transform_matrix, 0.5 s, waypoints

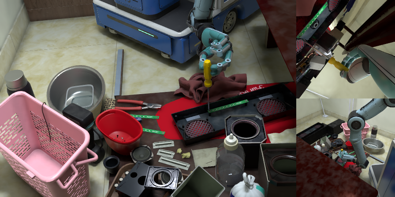R 502 526 231, 96 28 2, -28 96 -3, 17, tips 19 39 147, 29 74 150, 8 74 149, -12 51 66, -26 49 61. Camera 1322 1165 1002, -50 -58 -65, -70 71 -10
matrix: 0.028 -0.281 0.959 0.502 -0.021 0.959 0.282 0.526 -0.999 -0.028 0.021 0.231; gripper: 0.017; thumb: 0.019 0.039 0.147; index: 0.029 0.074 0.150; middle: 0.008 0.074 0.149; ring: -0.012 0.051 0.066; little: -0.026 0.049 0.061

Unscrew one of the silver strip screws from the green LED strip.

matrix: 0.015 0.084 0.996 0.496 -0.025 0.996 -0.084 0.527 -1.000 -0.023 0.017 0.229; gripper: 0.002; thumb: 0.022 0.069 0.136; index: 0.026 0.056 0.143; middle: 0.007 0.059 0.143; ring: -0.012 0.052 0.066; little: -0.025 0.049 0.062
